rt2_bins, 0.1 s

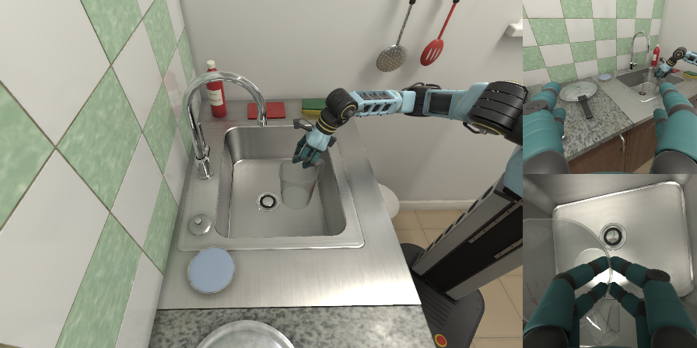R 275 -598 933, 40 -23 -89, -75 -63 -18, 0, tips 19 -6 130, 19 6 130, -19 3 130, -19 -10 130. L 437 109 1198, 30 -95 -10, -95 -30 -5, 112, tips 19 66 131, 19 -66 131, -19 -66 131, -19 66 131. Camera 778 -264 1582, -45 -46 -77, -70 72 -2

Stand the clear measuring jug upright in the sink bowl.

0 134 117 122 127 130 128 255 128 128 128 128 128 128 128 128 128 128 128 128 128 128 128 128 128 128 0 128 128 128 128 128 128 128 128 128 128 128 128
